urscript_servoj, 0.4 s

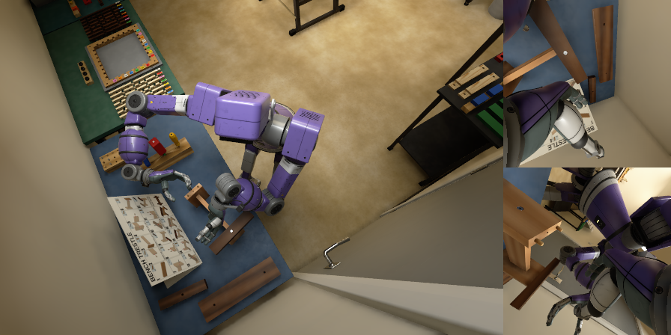R joints 78 82 -72 104 -7 76 -16, 387 -199 1098, 48 88 -1, -88 48 -3, 60, tips 15 9 124, 21 84 125, 4 84 125, -13 85 122. L joints 62 -6 -36 125 -4 -112 -157, 520 -23 1151, 97 -25 0, 0 -2 100, 87, tips 15 4 124, 21 -98 126, 4 -98 125, -13 -98 122. Torso joints 460. Base. Camera 526 233 2111, -31 -19 -93, -38 92 -6
servoj([1.3588, 1.4336, -1.2504, 1.8184, -0.1150, 1.3281, -0.2732]) # right
rq_move(95) # right
set_thumb([0.015, 0.009, 0.124]) # right
set_index([0.021, 0.084, 0.125]) # right
set_middle([0.004, 0.084, 0.125]) # right
set_ring([-0.013, 0.085, 0.122]) # right
servoj([1.0852, -0.1085, -0.6273, 2.1832, -0.0616, -1.9588, -2.7463]) # left
rq_move(25) # left
set_thumb([0.015, 0.004, 0.124]) # left
set_index([0.021, -0.098, 0.126]) # left
set_middle([0.004, -0.098, 0.125]) # left
set_ring([-0.013, -0.098, 0.122]) # left
set_torso([0.460])
set_base([0.000, 0.000, 0.0000])

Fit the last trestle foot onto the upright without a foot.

servoj([1.3585, 1.4333, -1.2506, 1.8164, -0.1147, 1.3294, -0.2738]) # right
rq_move(94) # right
set_index([0.020, 0.085, 0.126]) # right
servoj([1.0859, -0.1097, -0.6288, 2.1804, -0.0629, -1.9574, -2.7452]) # left
rq_move(24) # left
set_middle([0.004, -0.098, 0.126]) # left
set_base([0.044, 0.067, 0.0584])
